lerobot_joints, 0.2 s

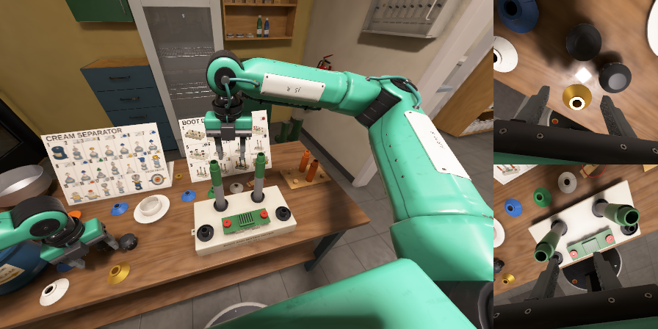R joints 103 30 -82 108 -75 100 -85, 500 -73 322, 1 0 -100, -25 -97 0, 50. L joints 103 74 -119 127 83 -75 76, 429 361 84, -1 1 -100, 40 -92 -1, 74. Torso joints 548. Base. Head -15 42. Camera 136 -19 616, 72 -19 -67, -26 -97 0
{"right_j1.pos": 103.2, "right_j2.pos": 29.6, "right_j3.pos": -82.0, "right_j4.pos": 108.4, "right_j5.pos": -74.9, "right_j6.pos": 99.9, "right_j7.pos": -84.7, "right_grip.pos": 46, "left_j1.pos": 102.8, "left_j2.pos": 73.9, "left_j3.pos": -119.1, "left_j4.pos": 126.6, "left_j5.pos": 82.7, "left_j6.pos": -74.9, "left_j7.pos": 76.3, "left_grip.pos": 68, "t1.pos": 548.1, "forward.pos": 0.0, "left.pos": 0.0, "turn_left.pos": 0.0, "pan.pos": -15.0, "tilt.pos": 42.0}

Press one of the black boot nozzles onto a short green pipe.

{"right_j1.pos": 103.1, "right_j2.pos": 39.5, "right_j3.pos": -80.6, "right_j4.pos": 116.1, "right_j5.pos": -73.5, "right_j6.pos": 101.1, "right_j7.pos": -87.2, "right_grip.pos": 46, "left_j1.pos": 101.2, "left_j2.pos": 66.2, "left_j3.pos": -118.1, "left_j4.pos": 122.2, "left_j5.pos": 84.1, "left_j6.pos": -72.6, "left_j7.pos": 83.7, "left_grip.pos": 68, "t1.pos": 548.9, "forward.pos": 0.0, "left.pos": -0.3, "turn_left.pos": 0.0, "pan.pos": -15.0, "tilt.pos": 42.0}
